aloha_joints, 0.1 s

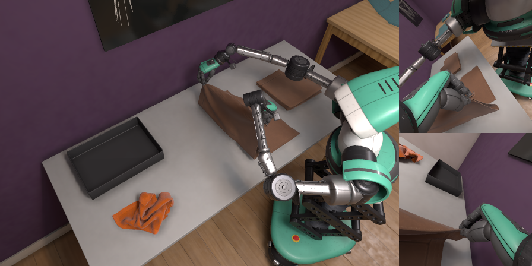R joints 102 31 -80 34 107 -56 -34, 765 -273 189, 16 11 -98, 84 50 19, 0, tips 13 41 125, 22 50 126, 5 52 126, -12 47 122, -27 49 109. L joints 102 22 -63 87 119 -98 -51, 427 -11 284, 3 4 -100, 57 82 5, 0, tips 13 -38 125, 22 -49 125, 3 -49 127, -13 -48 122, -28 -49 109. Torso joints 197. Base. Camera 483 834 1279, 16 -58 -80, -96 -26 0
[1.785, 0.391, -1.104, 1.513, 2.083, -1.706, -0.885, 0.00, 0.013, -0.038, 0.125, 0.022, -0.049, 0.125, 0.003, -0.049, 0.127, -0.013, -0.048, 0.122, -0.028, -0.049, 0.109, 1.782, 0.541, -1.391, 0.597, 1.868, -0.977, -0.596, 0.00, 0.013, 0.041, 0.125, 0.022, 0.050, 0.126, 0.005, 0.052, 0.126, -0.012, 0.047, 0.122, -0.027, 0.049, 0.109, 0.197, 0.000, 0.000, 0.000]

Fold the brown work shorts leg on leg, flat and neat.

[1.786, 0.391, -1.104, 1.514, 2.083, -1.706, -0.884, 0.01, 0.021, -0.083, 0.098, 0.017, -0.024, 0.112, 0.006, -0.034, 0.118, -0.013, -0.047, 0.122, -0.028, -0.050, 0.109, 1.783, 0.542, -1.392, 0.599, 1.867, -0.976, -0.595, 0.00, 0.021, 0.086, 0.098, 0.017, 0.024, 0.112, 0.005, 0.038, 0.118, -0.012, 0.047, 0.122, -0.027, 0.049, 0.109, 0.197, 0.000, 0.000, 0.000]
